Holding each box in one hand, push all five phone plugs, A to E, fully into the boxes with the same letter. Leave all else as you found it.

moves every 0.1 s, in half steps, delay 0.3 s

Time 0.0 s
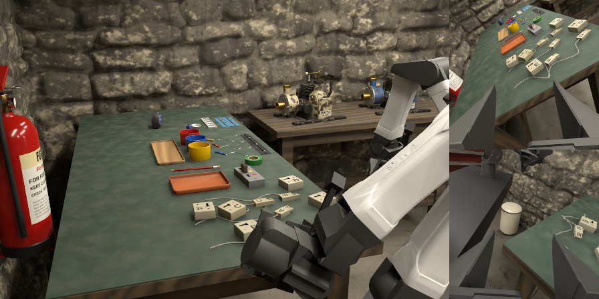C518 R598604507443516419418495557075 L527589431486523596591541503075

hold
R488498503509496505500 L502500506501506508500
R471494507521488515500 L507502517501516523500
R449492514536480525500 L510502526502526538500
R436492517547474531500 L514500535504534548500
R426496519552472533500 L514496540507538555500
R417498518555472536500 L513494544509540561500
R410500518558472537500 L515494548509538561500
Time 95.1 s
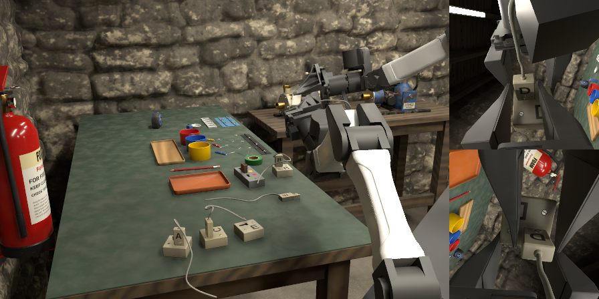C518 R550570563402519507480412458054 L560563556479461590514589542036

R505532491489506477500 L495510450
R506548483483510464500 L494502440499500509500
R503556471482512455500 L489494433495502521500
R507560452482512449500 L482494428489504532500
R512564439481512447500 L477500425485504538500
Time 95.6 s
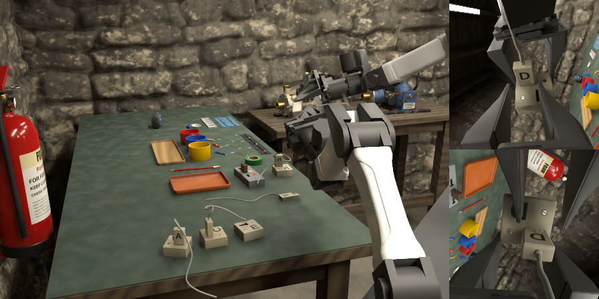C518 R551576562405531509468412465054 L560570550478464591514591540036

R520566425478512444500 L471512427480504542500
R526568414475512443500 L469520428475504546500
R532566406475514443500 L468528429468504549500
R534564401477514442500 L465530428464506551500
R536562395475516441500 L464532424462508550500
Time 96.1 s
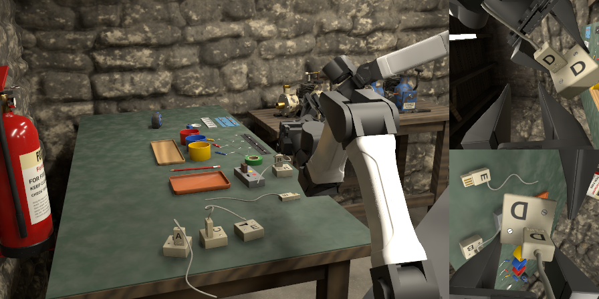C518 R555593548430571508429431485054 L555574534491472596488596526036

R536560395473518444500 L461532423459510549500
R536562400474518446500 L464536424454510546500
R534562407476518449500 L469534426450508543500
R529564420477516453500 L471534426446508538500
R526566436482512460500 L469526426448508536500
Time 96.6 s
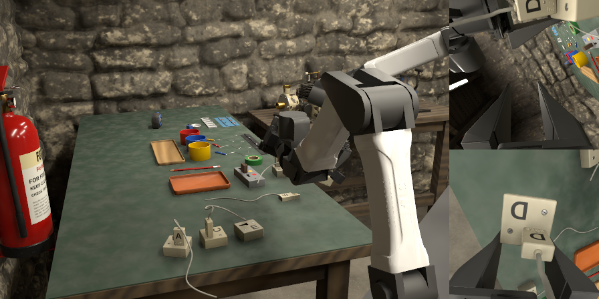C518 R564608525468595496405468505054 L547581518502498600453588502036

R516570459487508473500 L464514426445508535500
R507570480493504488500 L462506425444506533500
R504564490 L461500427443506531500
R504552494497500497500 L462498431445504528500
R503538492 L466498440449504524500
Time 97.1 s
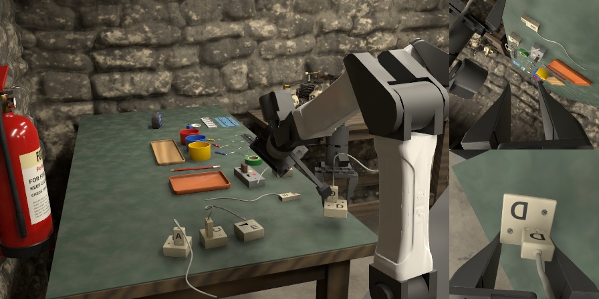C518 R571625508503598482402506519054 L538592499502549587425559469036

R502526493497500497521 L472506451456502520500
L481510469470500510500
R505514496 L492508484484500504500
hold
hold
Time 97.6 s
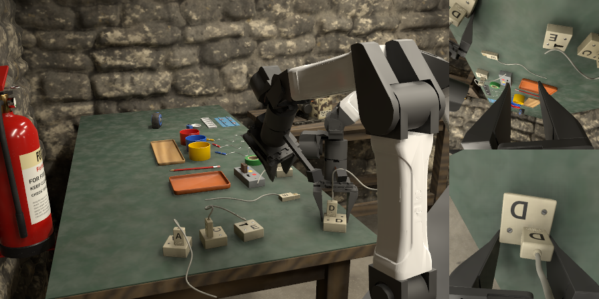C518 R571633507503598481402507519059 L531592485492578563415528455036

hold
R509492522500498500500 L495508504499500503539
R517472549501496502500 L493514505500500504500
R521468574500498500500 L491522504500500506500
R514470589501500502500 L494530500500502506500
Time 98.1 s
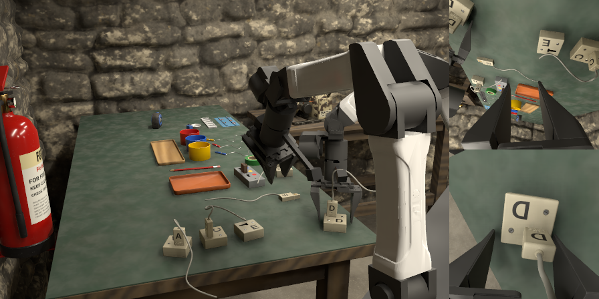C518 R572634508504598481402508519075 L531593483491581558415524453038

R509466600 L496534500500502506500
R511464599501496502500 L494532500500502506500
R509472582501480502500 L493530503501502508500
R499482563503462503500 L493530503504502509500
R492492544506448504500 L493532503504500509500
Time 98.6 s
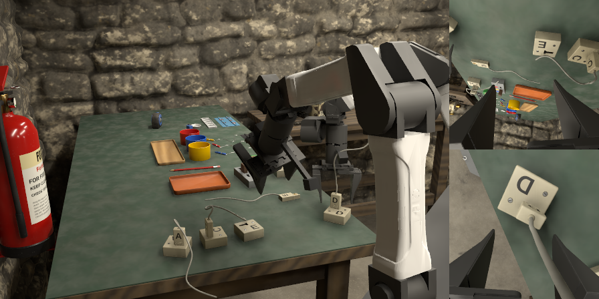C518 R576627526504598481402507517075 L529598484487580558414521453075

R483496533509438505500 L494532502504500509500
R475498525509432507500 L493528503504502509500
R468500517510426509500 L493528503504502509500
R466502511507424508500 L493528503504502509500
R462506508509422507500 L492530501504500509500
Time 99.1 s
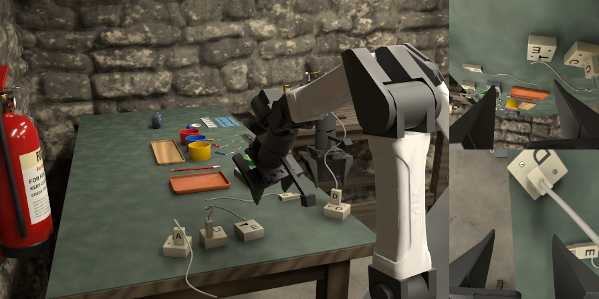C518 R575623538505599486401503485075 L527604484483578560413517453075

R461508509509422507500 L492532501502500510500
R460508507509420505500 L494534500502502510500
R456506509509420505500 L494536500502502510500
R455508507509422505469 L495538498501502508500
R455508507509424505500 L494536500501500508500
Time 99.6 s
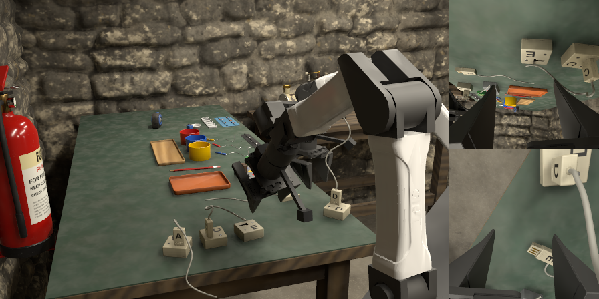C518 R566622542502600498435500424075 L525610485477574563412512454075

R455508507508424503500 L494536502501500508500
R454508508508426503500 L493534503501502508500
R455510507508430503500 L492532501501502508500
R461512505507438502500 L493526503500502506500
R465514505505448502500 L493524503500502506500
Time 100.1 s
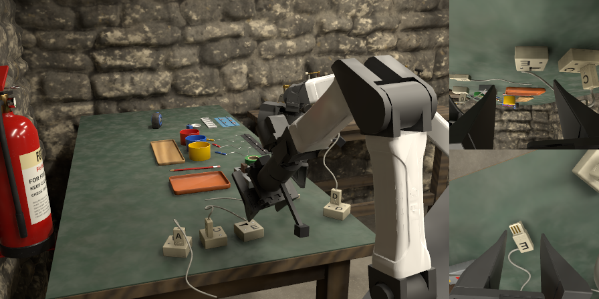C518 R555622544496600504494504400044 L523617486472570566411507454075

R477512503503468501500
hold
hold
hold
L532508515496518500500
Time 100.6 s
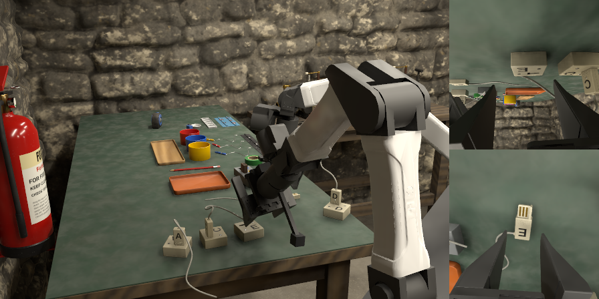C518 R548624545493600506534508406044 L521620487470567567411504456075

L568508536496538500500
L599504555497556499500
L614500565499566498500
L623496572500570500500
L623496572502572499500
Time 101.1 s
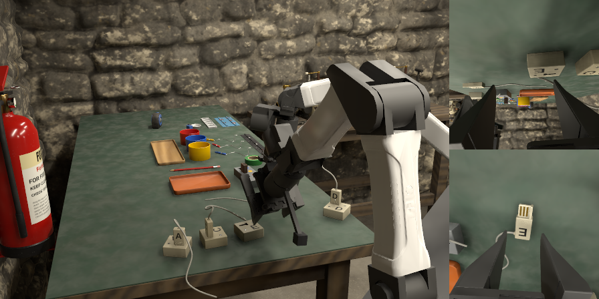C518 R548623545492600506534508406044 L529621491481569570405504470075

L621500566502570499500
L616506559502568499500
L607506548502562499500
L593504539504552499500
L559502524502534499500
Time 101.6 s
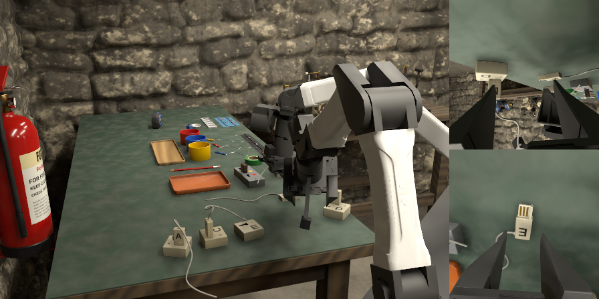C518 R548623545492600506534508406044 L558619507523567571404504527075

hold
L512506502
hold
L506510504
L522530523502502499500
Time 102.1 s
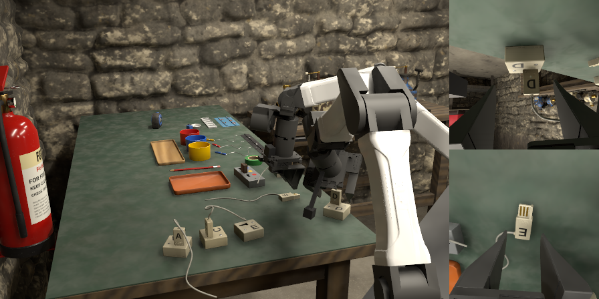C518 R548623545492600506534508406044 L572619514543565563416503554075

L537550544506502498500
L533560539504502499500
L516552519498502501500
L503534507
L501520508
L503512507
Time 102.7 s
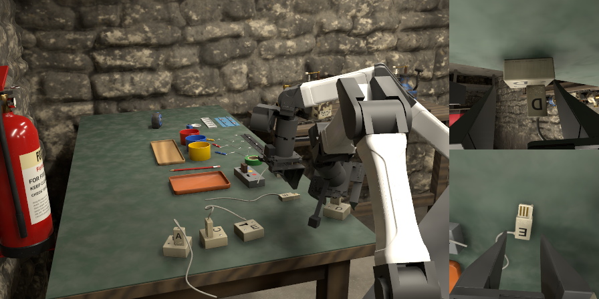C518 R548623545492600506535508406044 L577628519544564563417503555075

hold
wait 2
L501510502499500503460
L501510502499500503460
L501510502500500500460
L501510502500500500460
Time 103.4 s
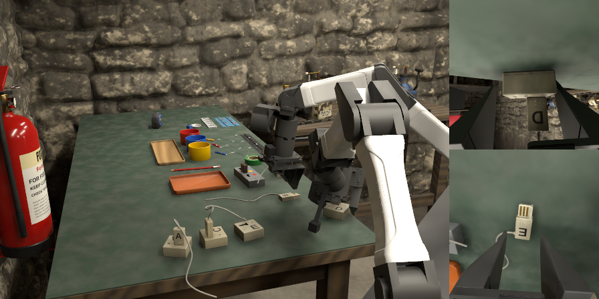C518 R548623545492600506534508406044 L578630519544564563417503555075

L503510501500502500490
L503510501498502501490
L501496497499498498490
L494468491500492496500
L483452472500492494500
L460450449503496497500
